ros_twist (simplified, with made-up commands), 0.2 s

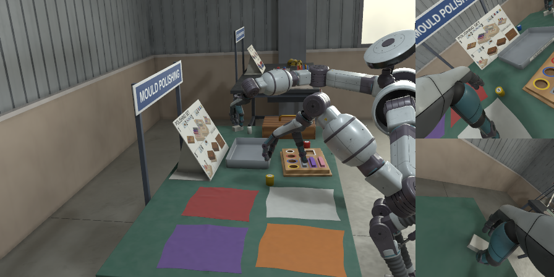R 967 -107 52, 0 0 -100, 79 -61 0, 52, tips 21 22 154, 30 94 155, 5 94 155. L 490 610 146, 0 0 -100, -100 0 0, 119, tips 21 14 152, 30 -130 154, 6 -130 154. Base. Camera 111 2077 733, 41 -85 -31, -91 -42 -6

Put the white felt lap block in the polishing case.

right_twist: {linear: {x: 0.000, y: 0.000, z: -0.033}, angular: {x: 0.00, y: 0.00, z: 0.00}}
right_gripper: {position: 0.052}
right_thumb: {thumb_x: 0.000, thumb_y: 0.000, thumb_z: 0.000}
right_index: {index_x: 0.000, index_y: 0.000, index_z: 0.000}
right_middle: {middle_x: 0.000, middle_y: 0.000, middle_z: 0.000}
left_twist: {linear: {x: 0.000, y: 0.000, z: 0.000}, angular: {x: 0.00, y: 0.00, z: 0.00}}
left_gripper: {position: 0.119}
left_thumb: {thumb_x: 0.000, thumb_y: 0.000, thumb_z: 0.000}
left_index: {index_x: 0.000, index_y: 0.000, index_z: 0.000}
left_middle: {middle_x: 0.000, middle_y: 0.000, middle_z: 0.000}
cmd_vel: {linear: {x: 0.000, y: 0.000}, angular: {z: 0.00}}
